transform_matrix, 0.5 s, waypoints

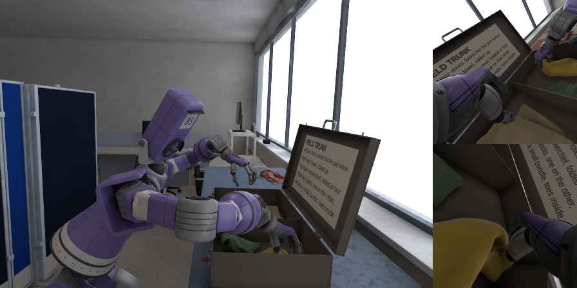R 585 -185 56, 29 -29 -91, 77 64 3, 14, tips 15 34 123, 21 64 125, 4 63 124, -12 59 122. L 478 160 222, 24 -14 -96, -81 52 -28, 50, tips 15 -15 125, 21 -80 125, 4 -79 125, -12 -80 122. Base. Camera 303 -1058 543, 4 99 -12, 100 -4 3
right matrix: -0.576 0.766 0.287 0.585 0.707 0.643 -0.294 -0.185 -0.410 0.033 -0.912 0.056; gripper: 0.014; thumb: 0.015 0.034 0.123; index: 0.021 0.064 0.125; middle: 0.004 0.063 0.124; ring: -0.012 0.059 0.122
left matrix: -0.537 -0.810 0.237 0.478 -0.844 0.517 -0.144 0.160 -0.006 -0.277 -0.961 0.222; gripper: 0.050; thumb: 0.015 -0.015 0.125; index: 0.021 -0.080 0.125; middle: 0.004 -0.079 0.125; ring: -0.012 -0.080 0.122
base: 0.000 0.000 0.000

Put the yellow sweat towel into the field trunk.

right matrix: -0.742 0.620 0.256 0.596 0.591 0.784 -0.187 -0.179 -0.317 0.013 -0.948 0.063; gripper: 0.000; thumb: 0.016 0.041 0.121; index: 0.021 0.058 0.123; middle: 0.004 0.061 0.124
left matrix: -0.748 -0.643 0.167 0.476 -0.661 0.745 -0.094 0.091 -0.063 -0.181 -0.981 0.218; ring: -0.012 -0.079 0.122
